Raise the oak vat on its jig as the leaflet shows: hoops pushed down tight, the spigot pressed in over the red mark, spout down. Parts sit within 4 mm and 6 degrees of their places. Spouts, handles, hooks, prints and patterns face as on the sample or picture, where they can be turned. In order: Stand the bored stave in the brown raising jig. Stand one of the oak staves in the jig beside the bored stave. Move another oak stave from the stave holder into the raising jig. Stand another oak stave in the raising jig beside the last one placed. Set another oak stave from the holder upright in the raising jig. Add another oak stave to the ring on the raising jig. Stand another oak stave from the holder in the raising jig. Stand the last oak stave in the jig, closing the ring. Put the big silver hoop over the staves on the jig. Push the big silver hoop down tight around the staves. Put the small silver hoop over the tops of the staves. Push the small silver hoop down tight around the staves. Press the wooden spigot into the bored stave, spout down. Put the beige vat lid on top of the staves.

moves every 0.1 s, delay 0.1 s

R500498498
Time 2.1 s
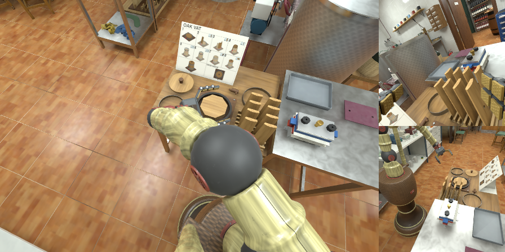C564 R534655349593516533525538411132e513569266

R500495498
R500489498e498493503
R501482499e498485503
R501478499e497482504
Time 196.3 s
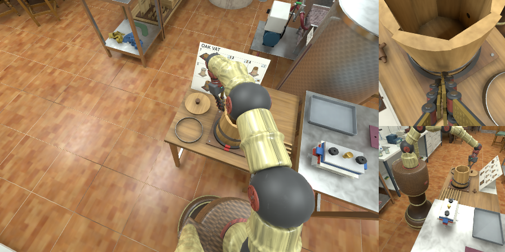C564 R545713381525592470422501437000e538598310

hold
hold
R502505495500499500500
R503512492
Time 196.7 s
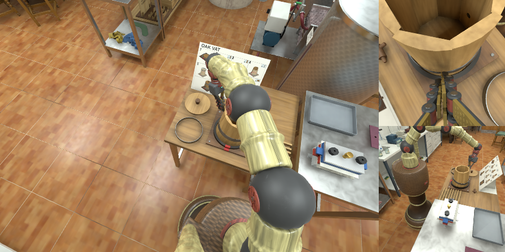C564 R545714381525592470422501437000e538598309

R503516493
R502515496
R502516497
R502515497
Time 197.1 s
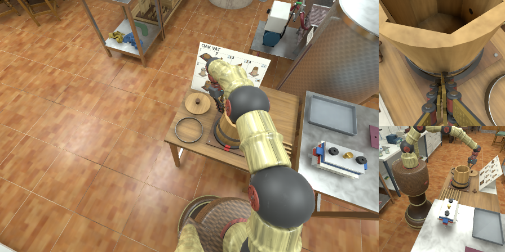C564 R545720379525592470423501437000e538602310

R502515496
R502517496500500501500
R502517495
hold
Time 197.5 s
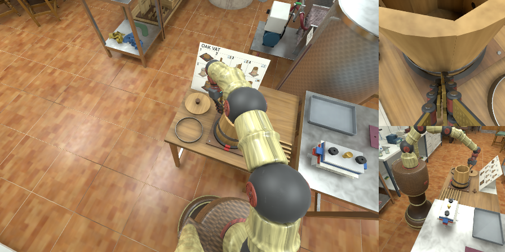C564 R545723381525592470422500437000e538605313

hold
hold
R502513495
R502517495
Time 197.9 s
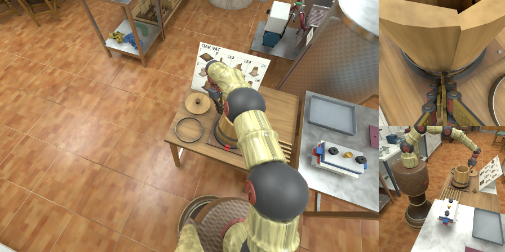C564 R545724381525592469422500437000e538605313

hold
hold
hold
R502506495
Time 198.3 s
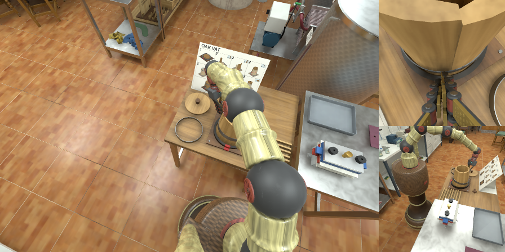C564 R545725382525592469422500437000e538607314

R502494495
R505473503502498502500
R510467511502495504500
R522476522502492508500
